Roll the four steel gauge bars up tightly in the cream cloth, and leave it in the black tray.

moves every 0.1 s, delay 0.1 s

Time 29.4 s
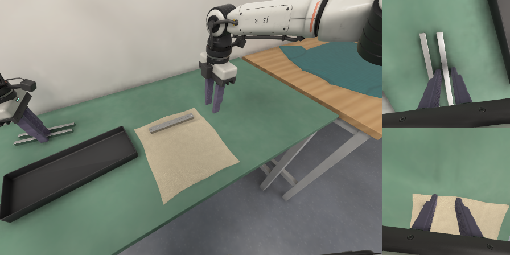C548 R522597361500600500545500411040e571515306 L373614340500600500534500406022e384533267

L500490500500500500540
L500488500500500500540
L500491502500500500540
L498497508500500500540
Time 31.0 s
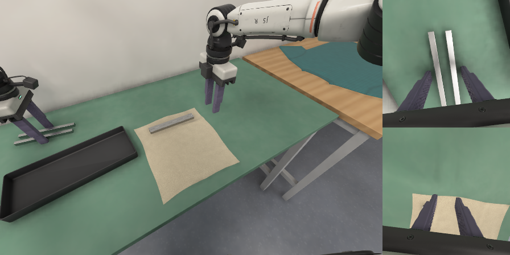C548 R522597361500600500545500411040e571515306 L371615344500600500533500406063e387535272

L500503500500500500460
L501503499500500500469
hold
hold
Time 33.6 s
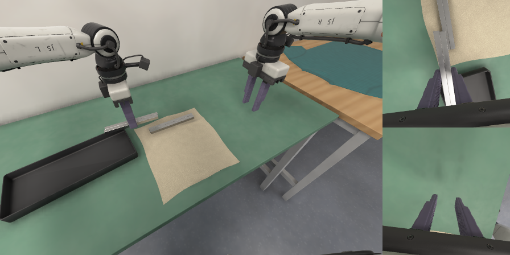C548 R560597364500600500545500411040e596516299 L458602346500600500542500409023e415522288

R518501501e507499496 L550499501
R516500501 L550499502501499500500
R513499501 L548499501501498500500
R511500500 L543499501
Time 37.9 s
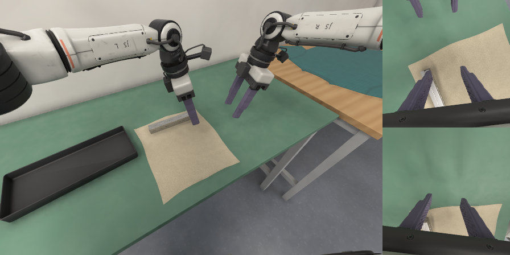C548 R540599359474597495521500402064e595519300 L506599352525597506521500402064e436527295

R499500500 L499500501 B505500536
L497500501 B507500550
R498500500 B509501557
B509501558
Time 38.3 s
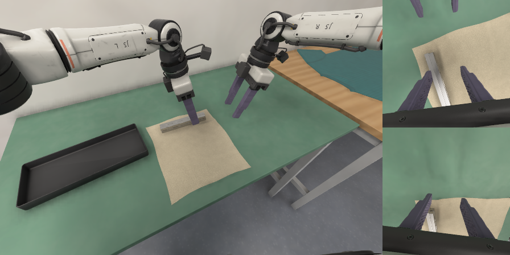C548 R540599359474597495521500402064e593519303 L505599352525597506521500402064e434527294

B507500551
B505500537
B503500519
R502500500
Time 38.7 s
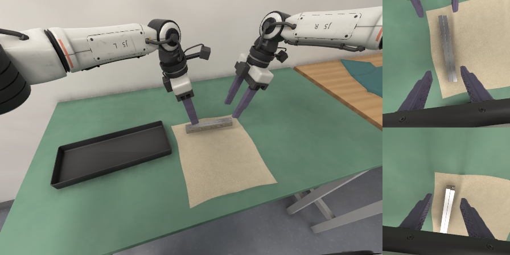C548 R540599359475597495521500402064e595519300 L505599352525597506521500402064e435527295

L502501500
hold
L500500500
hold
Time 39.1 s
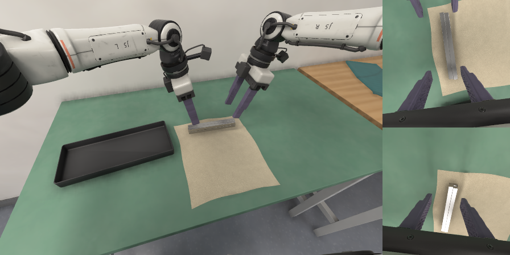C548 R540599359475597495521500402064e595519300 L505599352525597506521500402064e436527295

hold
R500502500500500500503 L500502500
R499512500 L499512499
R497523500 L498523499
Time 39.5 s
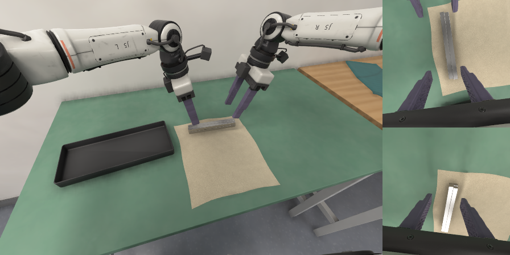C548 R540601359475597495521500402067e595520300 L505601352525597506521500402064e436528295

R497526500500499500500 L498526500
R499523500 L498523499500499500500
R499520500 L499521499
R500518500 L500518500
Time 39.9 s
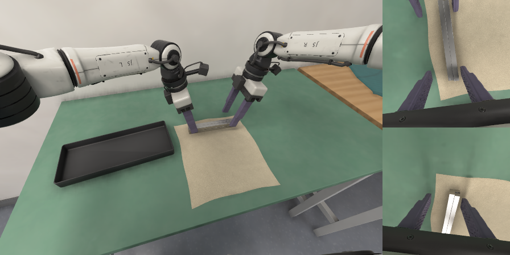C548 R539611359475597495522500402067e594525302 L504611352525597506522500402064e435534295

R500510501 L500511500
R500503500500500500482 L500503500500500500485
R501502496 L501502497
R502502493500500500460 L501502493500500500460
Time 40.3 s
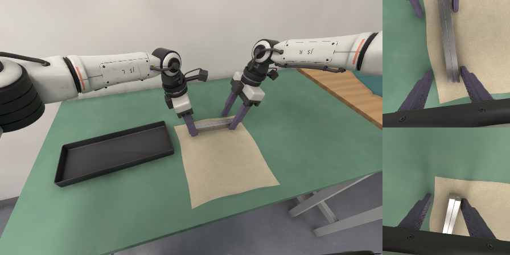C548 R539614359475597495522500402067e595526302 L505614351525597506522500402064e435535295

R502502491500500500460 L501502491500501500460
R502502492500500500460 L502502492500501501460
R501502496500500500490 L500502497500500501490
R501502499500500500490 L500502500500500500490
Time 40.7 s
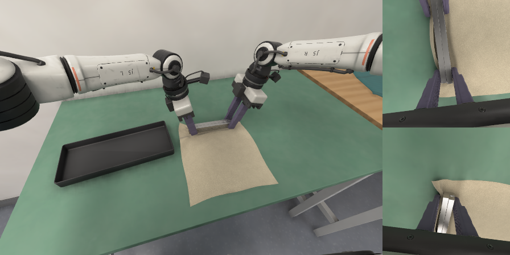C548 R539614356475597495522500402028e597525301 L505614348525597506521500402025e434534295

R501502500500500500490 L500502500500500500490
R501502500500500500490 L500502500500500500490
R500502499500500500490 L499502500500500500490
R500502499500500500490 L499502500500500500490
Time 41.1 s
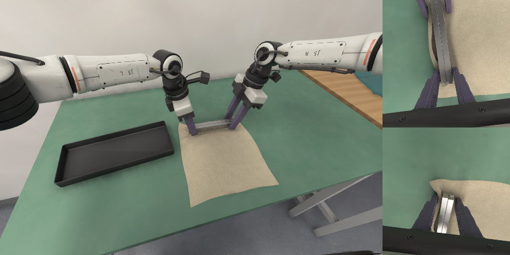C548 R539614356475597495522500402025e597525301 L505614348525597506521500402024e434534295

R501502500500500500490 L499502500500500500490
R501502500500500500490 L499502500500500501490
R501502500500500500490 L499502500500500501490
R500502500500500500490
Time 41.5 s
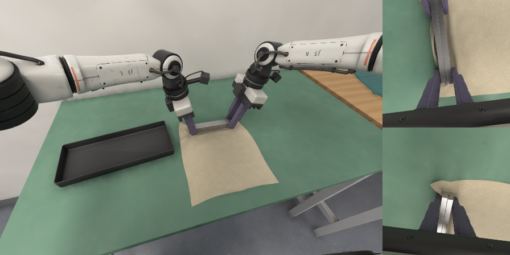C548 R539614356474597495522501402025e597525301 L505614348525597506521500402025e434534295

R500502500500500500490
R500502500500500500490
hold
hold
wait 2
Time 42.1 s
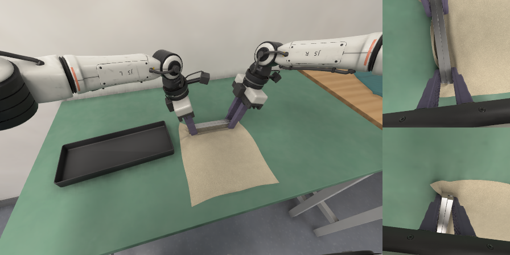C548 R539614356474597495521500402025e597525301 L505614348525597506521500402025e434534295

R500502500500500500515 L499502500500500500515
hold
R500502500 L498502500
hold
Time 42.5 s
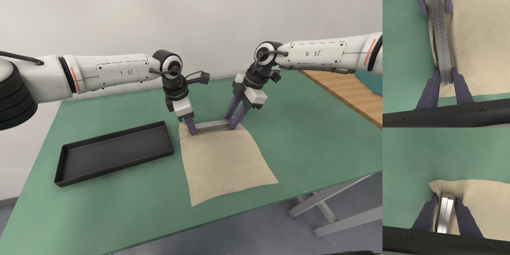C548 R539614356474597495521501402040e597525301 L505614348525597506521500402039e433534295

hold
R500500500 L499500499
R504488500 L496489499
R508475499500500500490e506485494 L494475497500500500490
R512468490500500500488 L496468486500500501488
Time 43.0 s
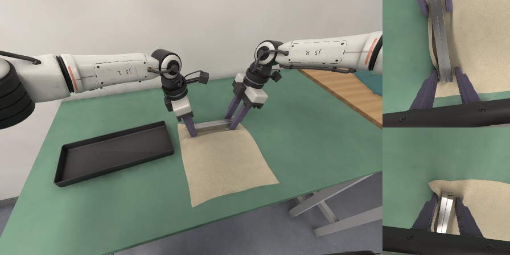C548 R540612355475597494522500402040e598524300 L504612348525597506521500402040e432533295

R513470477500500499500 L498470474
R513483464 L504483462500500501500
R512497454500500498500 L509496453499500501500
R511503450e532502474 L511502450499500502500e495485496
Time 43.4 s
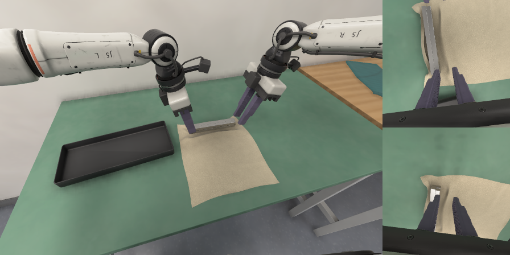C548 R546600343476597496521501402028e611516289 L505600334524597506522501402028e424523292

R511502449499500498500e531506473 L511502450499500502500e499483496
R512502449 L511503449498500502500
R511503449500499498500e528512471 L511503449
R511503449 L511502450499500502500
